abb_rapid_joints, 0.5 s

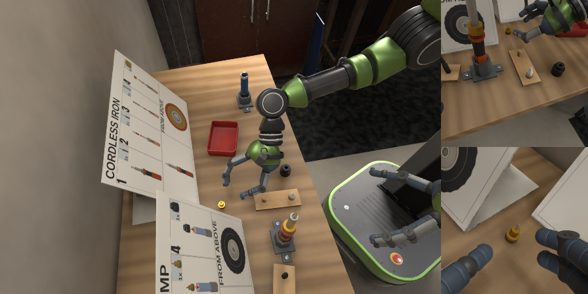R joints 20 10 69 50 -72 6, 649 -293 61, 83 7 -55, 32 -87 37, 40, tips 0 -29 146, 12 28 147, -12 28 146. L joints -17 -9 105 63 -81 35, 458 -58 167, 55 -61 -57, -75 -66 0, 126, tips 0 75 145, 12 -74 147, -12 -74 147. Torso joints 716. Camera 786 -54 682, -23 -50 -84, -84 53 -9
T_ROB_R: MoveAbsJ [20.2,10.2,68.6,49.7,-71.6,6.3], vmax, fine, tool0;
T_ROB_R: g_MoveTo 39.6;
T_ROB_R: Set_thumb [0.0,-28.9,145.8];
T_ROB_R: Set_index [11.5,27.6,146.7];
T_ROB_R: Set_middle [-11.5,28.1,146.4];
T_ROB_L: MoveAbsJ [-17.1,-9.2,104.5,62.5,-80.6,34.6], vmax, fine, tool0;
T_ROB_L: g_MoveTo 126.1;
T_ROB_L: Set_thumb [0.0,75.2,145.4];
T_ROB_L: Set_index [11.5,-74.1,146.5];
T_ROB_L: Set_middle [-11.5,-74.1,146.5];
Set_torso [715.8];

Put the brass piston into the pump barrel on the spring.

T_ROB_R: MoveAbsJ [17.9,20.0,49.9,52.6,-64.2,0.4], vmax, fine, tool0;
T_ROB_R: g_MoveTo 28.8;
T_ROB_R: Set_thumb [0.0,-24.0,145.7];
T_ROB_R: Set_index [11.5,22.8,146.7];
T_ROB_R: Set_middle [-11.5,23.0,146.4];
